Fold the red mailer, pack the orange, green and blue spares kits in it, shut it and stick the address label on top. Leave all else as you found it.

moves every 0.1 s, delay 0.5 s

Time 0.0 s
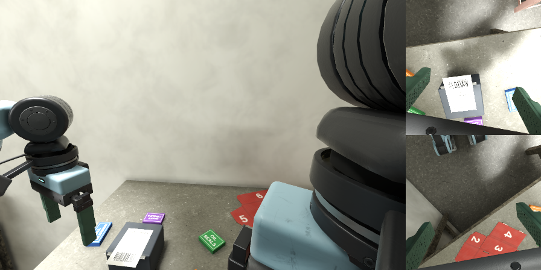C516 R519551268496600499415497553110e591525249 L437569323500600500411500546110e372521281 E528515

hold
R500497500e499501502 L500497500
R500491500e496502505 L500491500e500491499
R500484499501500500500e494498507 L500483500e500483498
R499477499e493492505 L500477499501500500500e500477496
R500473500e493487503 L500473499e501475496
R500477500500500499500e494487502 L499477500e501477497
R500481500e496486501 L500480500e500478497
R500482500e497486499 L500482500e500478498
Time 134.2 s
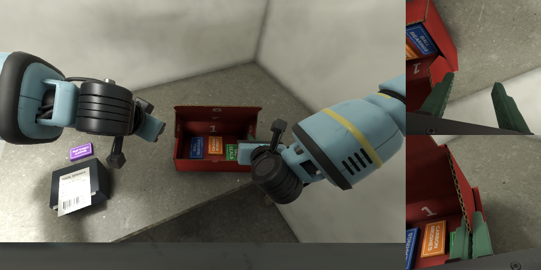C552 R535612335501551586600500498002e590531299 L464590332503585553417472548051e389530287 E500552

L512480530485527510500
L517484524486525509511
L527491514490519506500
L537497505494512503512e546498510
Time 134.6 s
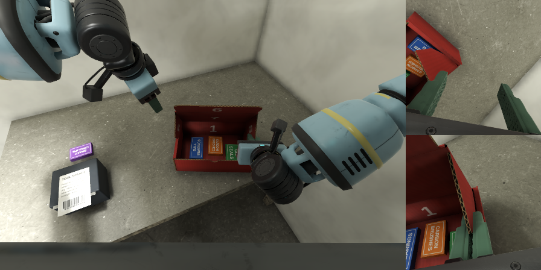C552 R535612334501551586600500498002e590531298 L466578345505595530450476583068e398523290 E500552

L545501498496508501500
L550503493497507501511
R501502501499500500500 L551507491496507501500
L549505492496507500500
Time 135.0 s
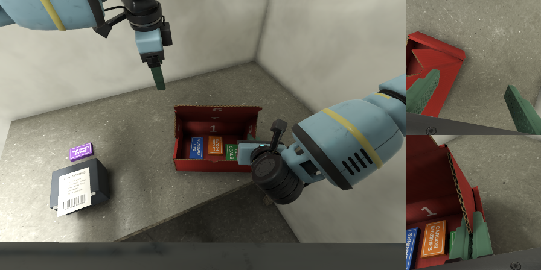C552 R535612334501551586600500498002e590531298 L475571355501600509486491599087e419522298 E500552

L532503495498505500500
L511502498
hold
hold
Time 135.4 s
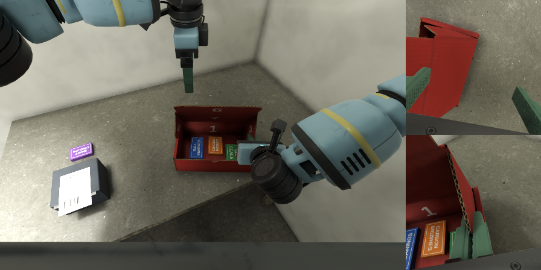C552 R535612335501551586600500498002e590531299 L496572353500600502498498600110e439524301 E500552

hold
hold
L501503490e491496500
L501507479e484494501
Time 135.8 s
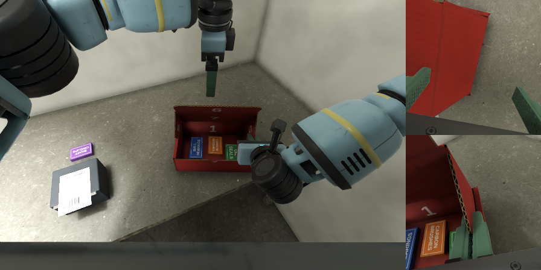C552 R535612335501551586600500498002e590531299 L504573352500600500502500600110e448526301 E500552

L501508474
L501508475
L501515479
L501522482
L500526488
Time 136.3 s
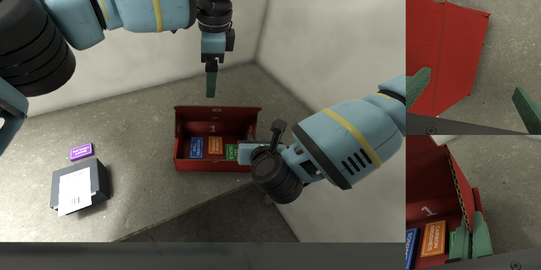C552 R535612334501551586600500498002e590531298 L505574348500600500502500600110e444524301 E500552

L500528494498501500500
L500529499494501500500
L499529504491500500500e512519504
L499527507489500501500
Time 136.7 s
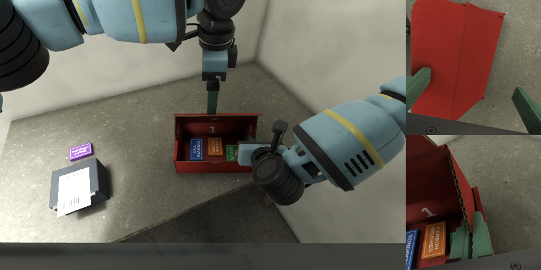C552 R535612334500550587600501499002e591531298 L505579338500600501502499600109e438525301 E500552

L500523507490500501480
L500517503494500500500
L500510500498500500468
L500506498
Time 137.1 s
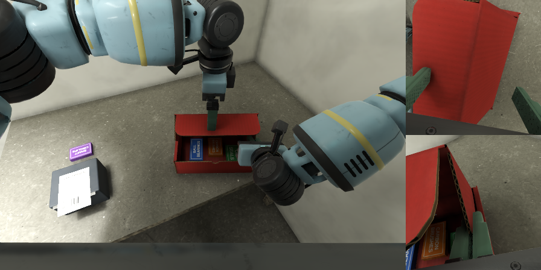C552 R535612334500550587600501499002e591531298 L505590337500600494502506600110e439532303 E500552

L500505497500500500489
L500505500501500500500
L500504503503500500495
L500504504504500500500
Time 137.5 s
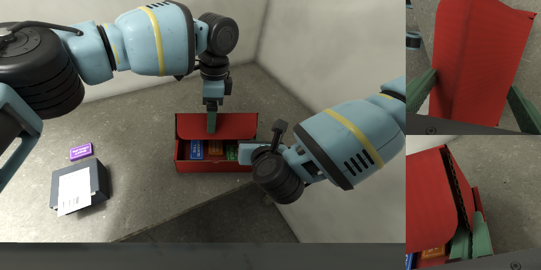C552 R535612335501551586600501499002e591531298 L505597338500598482502518598083e444538303 E500552

R500501500499500499517 L500504503504500500500
R501501499e497494501
R502501497498501500500
R501502485492501500500e511502496
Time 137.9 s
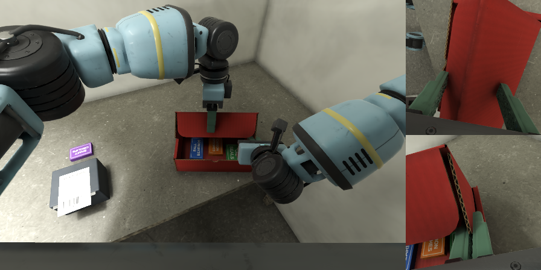C552 R536612335501551586600501498002e591531298 L505599337499598482502518598062e443538303 E500552

R503503474487500501500e526508491
R522503480486500501500e548510479
R538502492487500500500e563510467
R529498500493499501500e545505472
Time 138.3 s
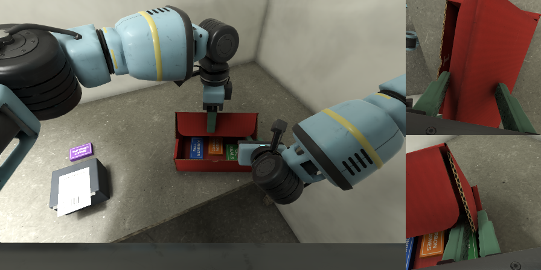C552 R536612334501551586600500498019e590529298 L505599337499599486502514599061e442538303 E500552

Re516502489
R500500501500500500500
hold
R502499501499500499500 L499502500501500500504
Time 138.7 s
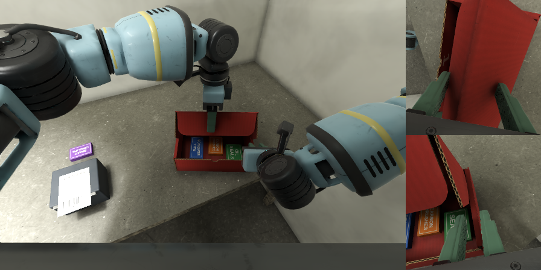C552 R543613326502566575600500497019e609534290 L505599338499599486502514599061e442538303 E500552

R509495502498495495500e510496491 L499507496508500500500
R515491503496490491500e521494482 L500512492514499500500
R519490503495488490500e523493478 L500512492514500499500
R519490504495487489500e522494477 L500510494511501499500e490494500
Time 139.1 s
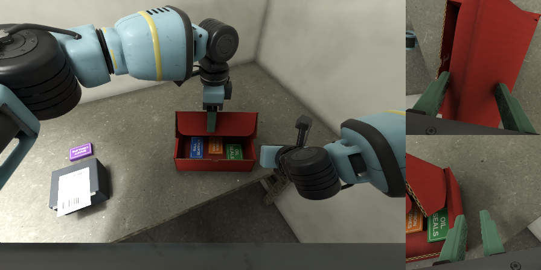C552 R548613326501569572600500498019e613534287 L505599338499599486502514599061e442538303 E500552

R516491505494486489500e520499479 L500509495510500500500e494493499
R513492505494485490503e517500481 L500509496510500500500
R508495505492483491500e513503485 L500512495512500500500
R504496506490480492500e510502488 L500515494515501500497
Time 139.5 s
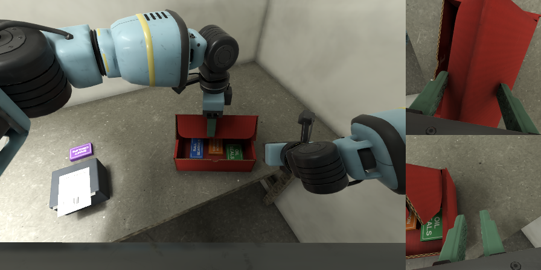C552 R552610327501572569599491508019e620532280 L505602335499600500501500600065e436536303 E500552

R501497506489479492500e503495495 L500517495516501500508
R499497506489478492500e499493500 L500517496515501500500
R497497506489478493500 L501515496512501499500
R498498505489479493500 L501513497508501499510
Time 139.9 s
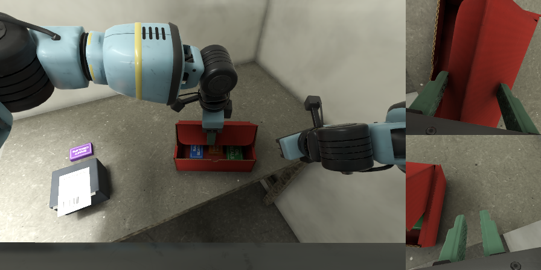C552 R559607329498578562592478531022e628532272 L505606333500599517500483599065e434533303 E500552

R498497506490479492500 L500507498497500500500
R499498505489478492503 L499502498488500501500
R499498505489478493500 L499501497483500501494
R498498506489479493500 L499501496482500501507
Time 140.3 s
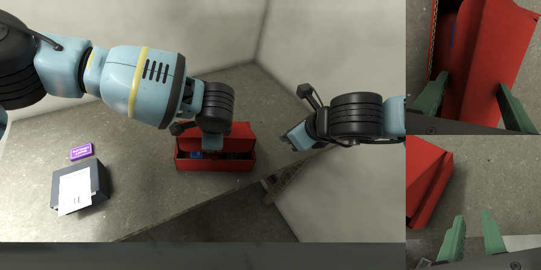C552 R559605332491588546575475562022e628529272 L505612331500591541501459591064e435533303 E500552

R498499506489479492500e481494517 L499502494481500501500e502507501
R498498505489478492500e480495517 L499502493481500501513e503508501
R499498506489478492500e480497517 L499504492483500501500e503510501
R499498505490480493500 L500506493486500500500
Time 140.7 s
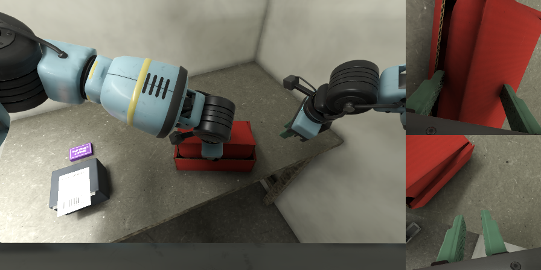C552 R559604334490596527548481586025e623525276 L505614330500594535501465594075e434534303 E500552

R499498503494488496500 L500508495
L500509497
L500510498498500501500
R500501500500500500500 L500510499
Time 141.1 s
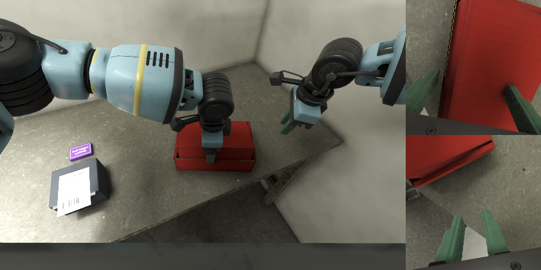C552 R558603336495600508516493598025e614524284 L505614327500600510501490599090e434537303 E500552

L500507499
R500500500
hold
hold
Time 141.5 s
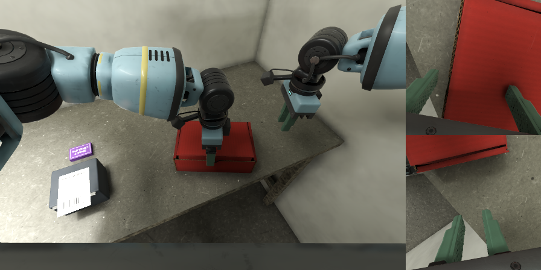C552 R557602337500600500501500600025e611524286 L505616326500600502501498600090e435540303 E500552

L500504499
L499503500499500500491
L496490502
L491473504498500500478
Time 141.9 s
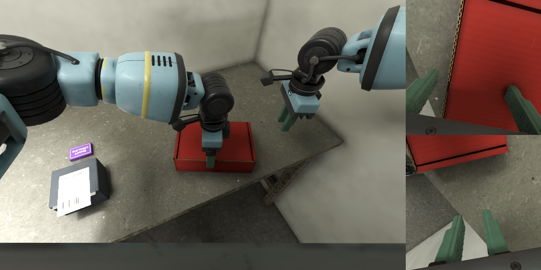C552 R557602337500600500501500600025e611524286 L505618325500600501501499600090e435541303 E500552

L484465507499500500500
L476469507499500500484e478480496
L468475508
L463479510500501501483
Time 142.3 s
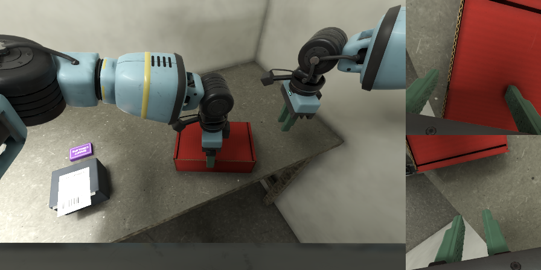C552 R557602337500600500501500600025e611524286 L504617326500600501501499600081e434540303 E500552

L460482510
L462482509500501500500
L476490505
hold
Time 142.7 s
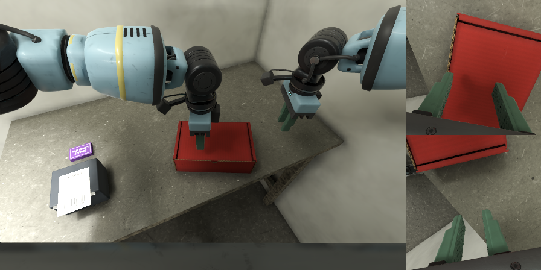C552 R557603338500600500501500600025e611524286 L494603329500600500501500600051e424533302 E500552

hold
hold
hold
hold
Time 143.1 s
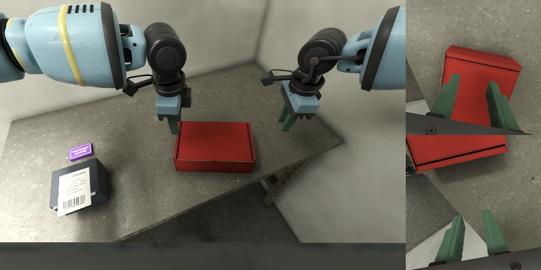C552 R557603338500600500501500600025e611524286 L479597332500600500503500600036e412530298 E500552

B496498503
L500500500 B486494512
B472488524
B460483534
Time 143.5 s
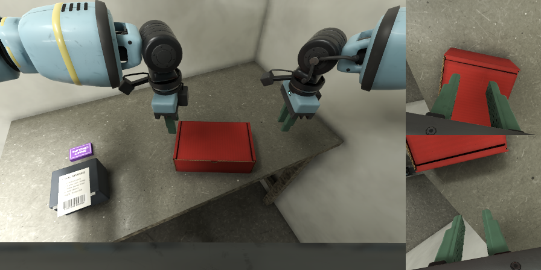C552 R557603338500600500501500600025e611524286 L479597332500600500503500600036e412530298 E500552

B452479540
B450477543
B452478541
B460482535
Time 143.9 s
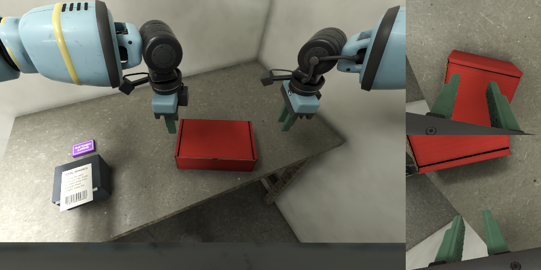C553 R557603337500600499501501600025e611524285 L479597332500600500503500600036e412530297 E500552

B472487525
B486494513
hold
hold
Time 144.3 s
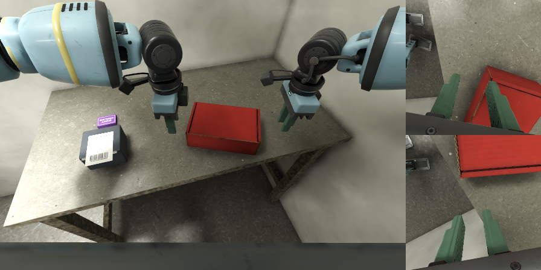C552 R557603338500600500501500600025e611524287 L479597332500600500503500600036e412530299 E500552

hold
hold
hold
hold
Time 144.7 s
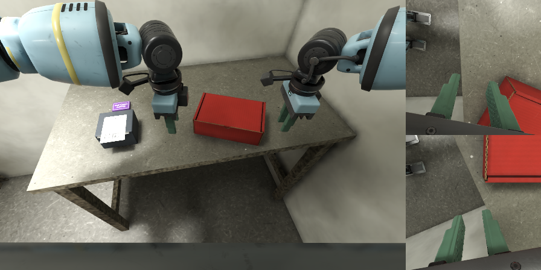C552 R557603338500600500501500600025e611524287 L479597332500600500503500600036e412530299 E500552

hold
L493503503511500501503
L487505505522500501504
L485505505526499501500
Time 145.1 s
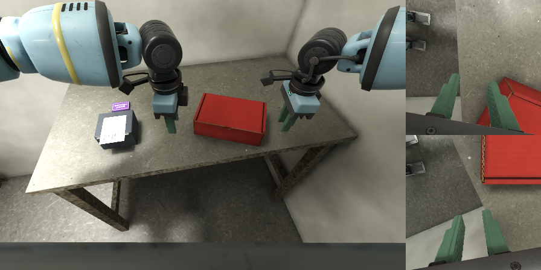C552 R557603338500600500501500600025e611524286 L479597332500600500503500600036e412530299 E500552

L485506505526499501500
L486506505525500501500
L485506505525500501504e489501495
L485506505526500502500
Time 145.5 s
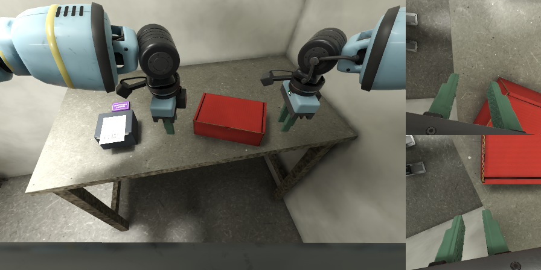C552 R557603337500600500501500600025e611524286 L476598333498599516503484599040e408529296 E500552

L484505504526499502500
L480507500524499501500
L474508495523498500500
L467510489522496500500e480530492
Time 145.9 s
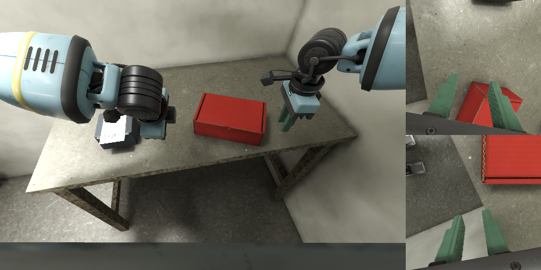C552 R557603337500600500501500600025e611524286 L470601335496585553503447585044e401528293 E500552

L463511484520495499495e471544483
L460512481519495499500e464553473
L457512480519494499497e464552465
L456512480520494500500e467547459
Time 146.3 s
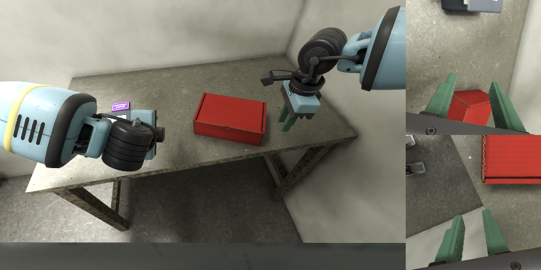C552 R557603337500600500501500600025e611524286 L460604335492560580502420560044e396536292 E500552

L459511481519494500500e472538459
L474508488511497500500e485521474
L491502497504499500500e495507491
hold
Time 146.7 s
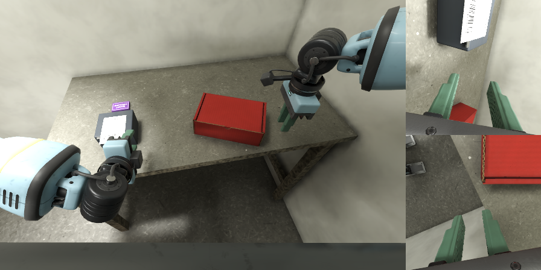C552 R557603337500600500501500600025e611524286 L443610327486535593497406535036e382557281 E500552

L501500501
hold
hold
hold
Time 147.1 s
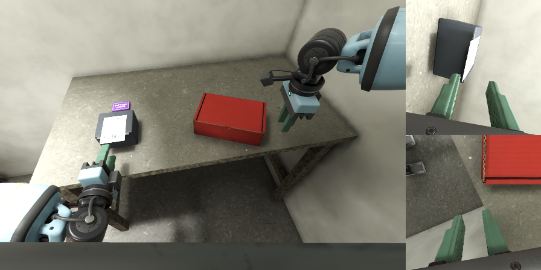C552 R557603338500600500501500600025e611524286 L431613322481518597496402517036e374567270 E500552

L500501501
hold
hold
hold
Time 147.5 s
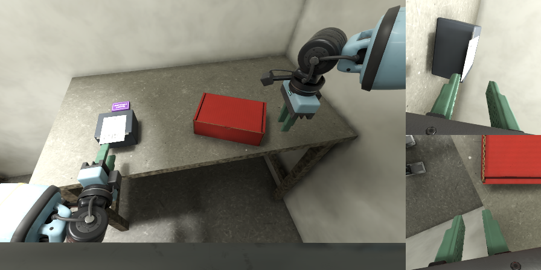C552 R557603337500600500501500600025e611524286 L431613322480518596496402517036e374567270 E500552

L496505511500500501495e497504494
L491511521500500501492e496505492
L490512524
L493509522500500500496
L496506520
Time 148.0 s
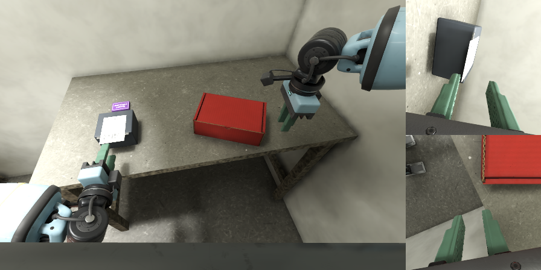C552 R557603337500600500501500600025e611524286 L431613322480518596496402517036e374567270 E500552

L497504518
L498502511
hold
hold
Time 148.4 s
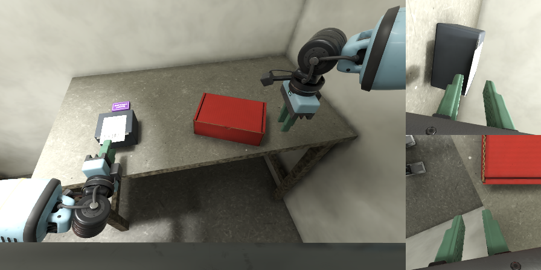C552 R557603337500600500501500600025e611524286 L427618332480517596497402517024e374568268 E500552

L500500500500501500476
L500500500
hold
hold
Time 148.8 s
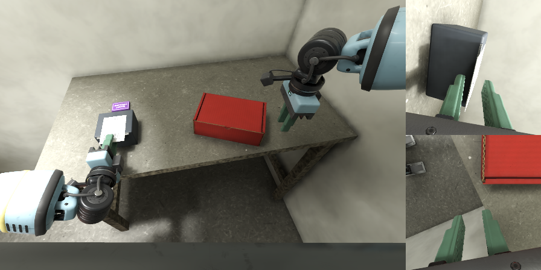C552 R557603338500600500501500600025e611524286 L426619337480517596497401517024e374568269 E500552

L500502499
hold
hold
hold
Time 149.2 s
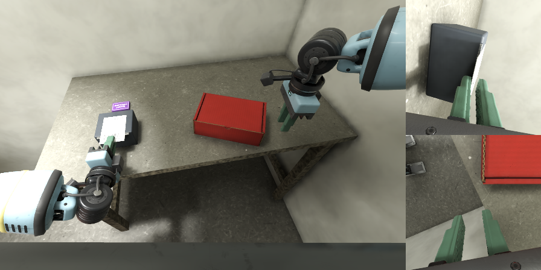C552 R557603338500600500501500600025e611524286 L426618337481516597497401516000e374568269 E500552

L501484496e496490499
L501466492e491481496
L502455487
L502456488
L501472493
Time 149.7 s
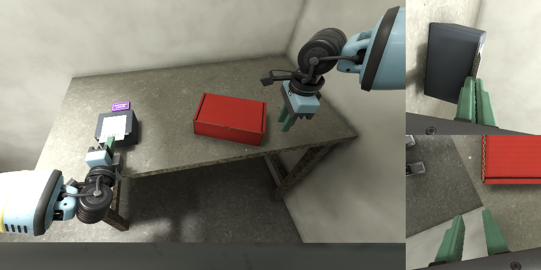C552 R557603338500600500501500600025e611524286 L426618337481516597497401516000e374568269 E500552

L500491498
hold
hold
B501500499
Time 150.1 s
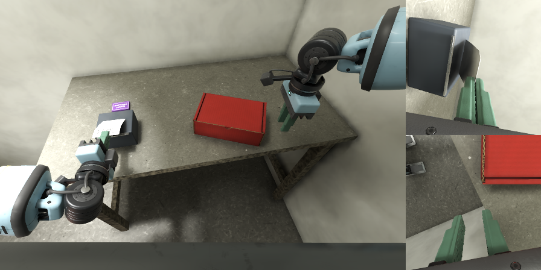C552 R557603338500600500501500600025e611524286 L427603333481517597497402517000e369560266 E500552

B510502494
L500500501 B525504484
B538505475
B544505472
